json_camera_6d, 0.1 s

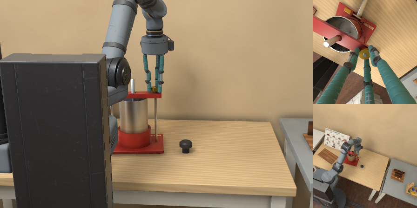R -4 -63 1730, 1 95 31, 30 -30 91, 32. Base. Camera 723, -1 -95 -31
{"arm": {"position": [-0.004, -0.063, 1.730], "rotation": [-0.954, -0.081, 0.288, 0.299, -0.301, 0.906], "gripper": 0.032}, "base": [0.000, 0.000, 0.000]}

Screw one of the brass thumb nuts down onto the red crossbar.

{"arm": {"position": [-0.004, -0.064, 1.730], "rotation": [-0.721, -0.207, 0.661, 0.693, -0.233, 0.682], "gripper": 0.025}, "base": [0.000, 0.000, 0.000]}
